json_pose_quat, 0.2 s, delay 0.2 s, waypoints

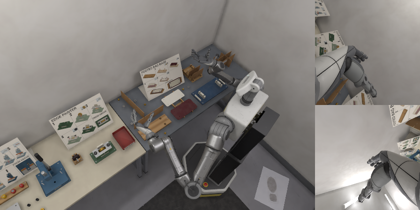R 533 -205 559, 23 28 93, 79 50 -35, 104, tips 9 -10 133, 25 112 135, 7 113 135, -11 113 131. L 508 451 488, 57 -81 17, -82 -57 2, 104, tips 9 10 133, 25 -112 135, 7 -113 135, -11 -113 131. Base. Camera -15 993 1735, 33 -43 -84, -75 -66 4
{"right": {"position": [0.533, -0.205, 0.559], "rotation": [0.866, -0.183, 0.036, -0.463], "gripper": 0.104, "thumb": [0.009, -0.010, 0.133], "index": [0.025, 0.112, 0.135], "middle": [0.007, 0.113, 0.135], "ring": [-0.011, 0.113, 0.131]}, "left": {"position": [0.508, 0.451, 0.488], "rotation": [0.361, 0.573, -0.290, 0.676], "gripper": 0.104, "thumb": [0.009, 0.010, 0.133], "index": [0.025, -0.112, 0.135], "middle": [0.007, -0.113, 0.135], "ring": [-0.011, -0.113, 0.131]}, "base": [0.000, 0.000, 0.000]}

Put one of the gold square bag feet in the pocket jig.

{"right": {"position": [0.599, -0.093, 0.486], "rotation": [0.859, -0.045, 0.508, -0.037]}, "left": {"rotation": [0.361, 0.573, -0.291, 0.676]}}
